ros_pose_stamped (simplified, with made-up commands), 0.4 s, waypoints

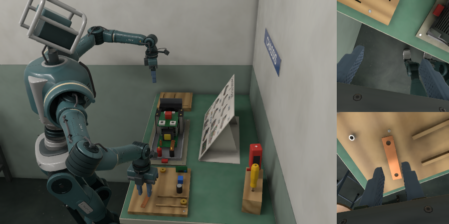R 255 -375 46, 0 -2 -100, 79 -62 1, 28. L 523 298 215, 0 0 -100, -24 -97 0, 84. Base. Camera 44 -1335 995, 28 81 -51, 94 -35 -4
right_pose: {position: {x: 0.2550, y: -0.3750, z: 0.0457}, orientation: {x: 0.899, y: 0.437, z: -0.001, w: 0.008}}
right_gripper: {position: 0.0277}
left_pose: {position: {x: 0.5234, y: 0.2980, z: 0.2147}, orientation: {x: 0.993, y: -0.120, z: 0.002, w: 0.001}}
left_gripper: {position: 0.0843}
base: {forward: 0.0000, left: 0.0000, turn_left: 0.000}

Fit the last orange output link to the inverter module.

right_pose: {position: {x: 0.2559, y: -0.3741, z: 0.0097}, orientation: {x: 0.900, y: 0.436, z: -0.002, w: 0.008}}
left_pose: {position: {x: 0.5238, y: 0.2978, z: 0.2146}, orientation: {x: 0.993, y: -0.120, z: 0.001, w: 0.001}}
